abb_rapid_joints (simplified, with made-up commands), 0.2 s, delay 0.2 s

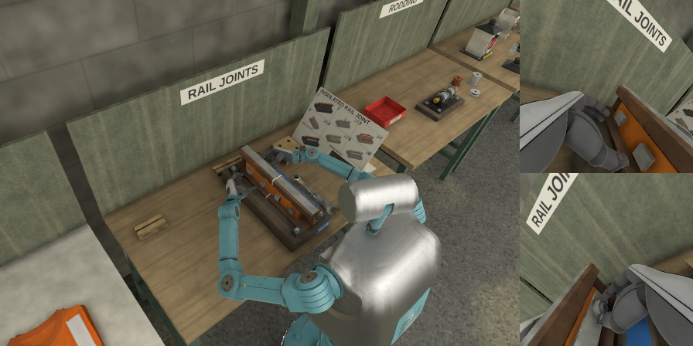R joints 63 29 -45 63 114 -33 21, 708 -112 116, 5 98 -18, 99 -7 -8, 9, tips 7 29 123, 17 60 125, 7 45 63. L joints 59 26 -47 81 74 -29 52, 663 20 111, 4 -94 -34, -100 -4 -1, 72, tips 15 -3 125, 24 -90 125, 6 -90 125. Torso joints 210. Base. Camera -112 736 1329, 47 -48 -74, -64 -76 8
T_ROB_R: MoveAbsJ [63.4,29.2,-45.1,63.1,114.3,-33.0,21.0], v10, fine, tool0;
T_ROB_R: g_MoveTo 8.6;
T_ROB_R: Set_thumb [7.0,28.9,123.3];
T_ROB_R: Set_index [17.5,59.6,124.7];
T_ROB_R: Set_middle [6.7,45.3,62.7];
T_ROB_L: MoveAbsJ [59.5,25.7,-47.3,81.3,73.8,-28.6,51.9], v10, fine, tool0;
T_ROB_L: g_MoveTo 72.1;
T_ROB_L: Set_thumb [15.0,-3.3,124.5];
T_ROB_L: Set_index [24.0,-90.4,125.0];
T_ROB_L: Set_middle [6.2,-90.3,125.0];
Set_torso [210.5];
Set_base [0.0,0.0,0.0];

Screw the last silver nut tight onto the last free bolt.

T_ROB_R: MoveAbsJ [66.3,30.5,-49.0,62.9,112.4,-34.6,29.7], v80, fine, tool0;
T_ROB_R: g_MoveTo 0.0;
T_ROB_R: Set_thumb [23.9,64.9,108.2];
T_ROB_R: Set_index [21.8,29.4,108.2];
T_ROB_R: Set_middle [6.7,45.4,62.5];
T_ROB_L: MoveAbsJ [59.5,25.7,-47.3,81.4,73.5,-28.7,52.2], v10, fine, tool0;
T_ROB_L: Set_thumb [15.3,-3.7,124.5];
T_ROB_L: Set_index [23.9,-90.0,125.3];
T_ROB_L: Set_middle [6.2,-90.5,125.0];
Set_base [0.0,-0.1,0.0];
